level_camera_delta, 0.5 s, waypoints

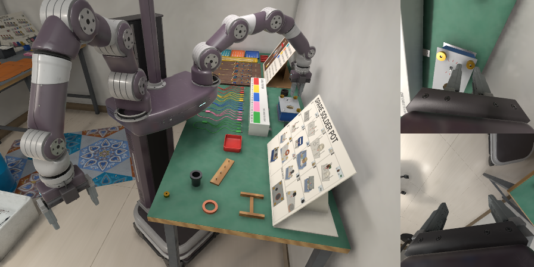R -328 541 403, 0 100 0, 70 0 71, 94. L 511 585 1179, 0 100 0, 100 0 -6, 28. Base. Camera 1482, 0 58 81, 100 0 0

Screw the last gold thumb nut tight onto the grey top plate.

R499500499 L389489354500459500502 B500500500
